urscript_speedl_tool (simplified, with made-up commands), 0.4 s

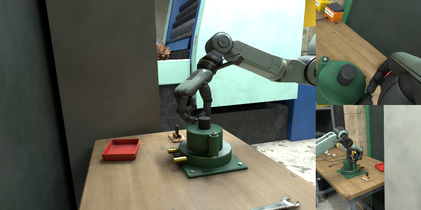R 105 195 631, 5 99 -9, -91 1 -40, 5, tips 22 39 128, 24 71 131, 8 54 76, -13 51 67. Camera 1110, -1 21 98, 100 5 0

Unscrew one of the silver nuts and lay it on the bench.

speedl(in_tool([-0.002, -0.003, -0.001, -0.14, 0.01, 1.29]), a=5)
rq_move(238)
set_thumb([0.000, 0.000, 0.000])
set_index([-0.002, 0.006, 0.000])
set_middle([0.000, -0.004, 0.021])
set_ring([0.000, -0.004, 0.015])
